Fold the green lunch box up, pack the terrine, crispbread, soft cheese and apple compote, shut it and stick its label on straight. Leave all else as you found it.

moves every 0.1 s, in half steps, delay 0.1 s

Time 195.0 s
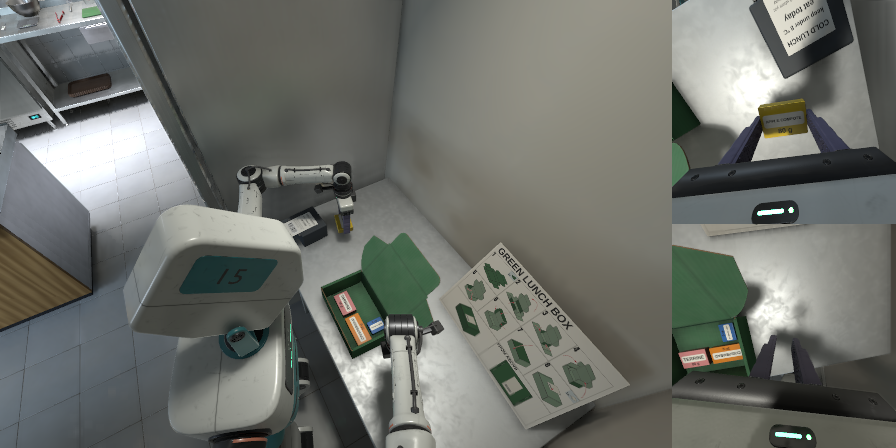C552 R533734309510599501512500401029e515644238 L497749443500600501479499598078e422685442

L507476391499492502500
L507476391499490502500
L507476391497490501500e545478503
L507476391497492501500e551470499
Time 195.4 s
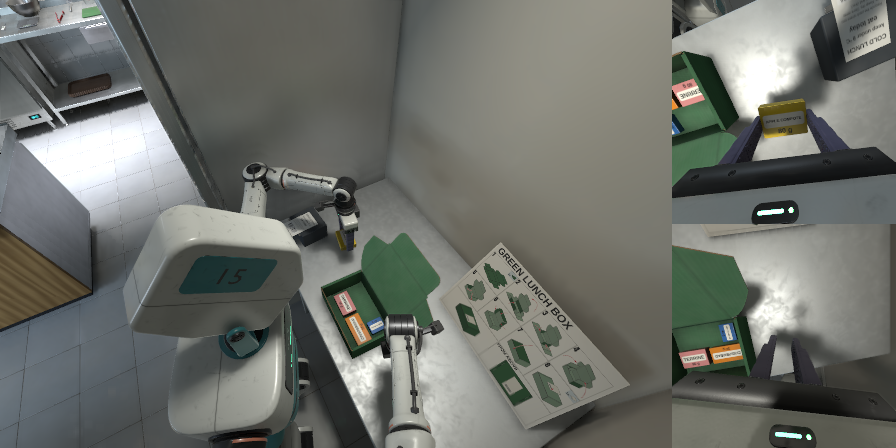C552 R533733309511599501512500401029e514643238 L499744419500600501472499596078e428682443

L509478392498492499500e562464497
L514482392498492499500e577462491
L526494395497490501500e593456482
L537506396497490501500
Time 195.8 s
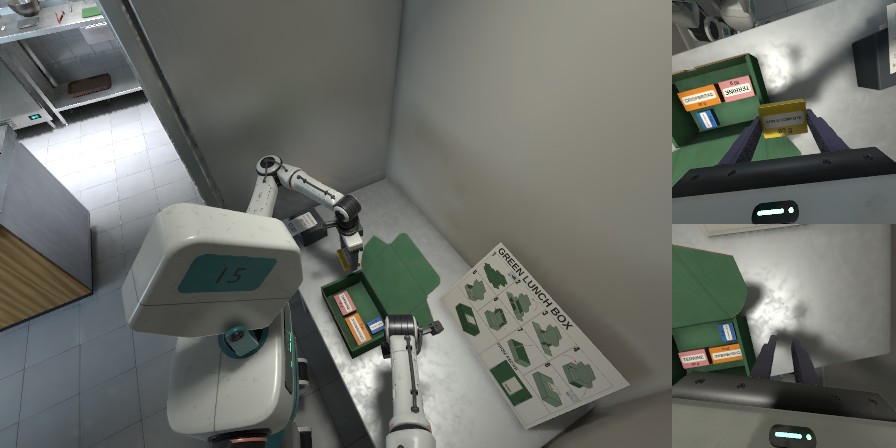C552 R533734309510599501512500401029e515643238 L501739395501600501466499594078e443675442

L544514400497492501500
L543524405497492501500
L534552429498494499500
L521580459e551514476
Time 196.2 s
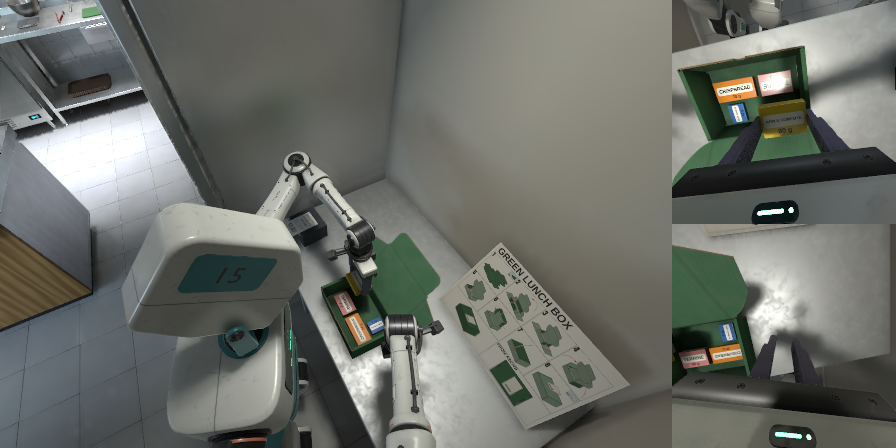C552 R533733309511599501512500401029e515643238 L509742374499600501459499591078e467667434

L507588483
L502580497
L503562499
L502542501
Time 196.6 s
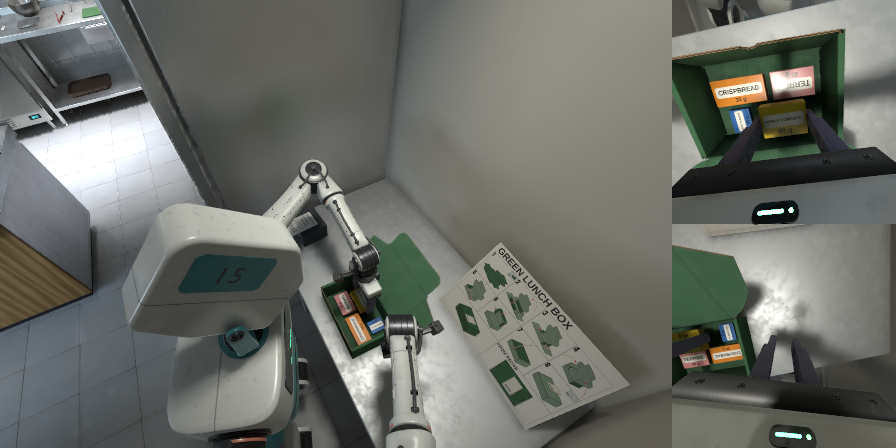C552 R533733309511599501512500401029e515643238 L512760368500600500458500591078e475672430

L502524501
L500514500500500500512
hold
hold
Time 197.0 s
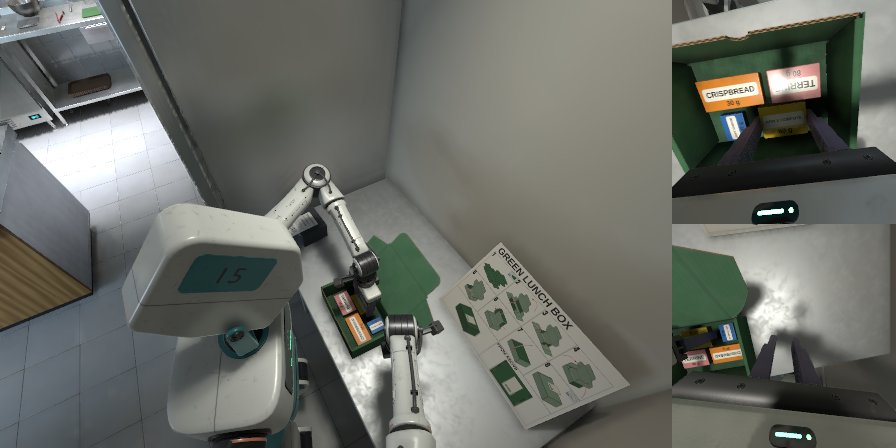C552 R533733309511599501512500401029e515643238 L512767368500600500458500591078e476675430

hold
hold
hold
L500464500
L500428500
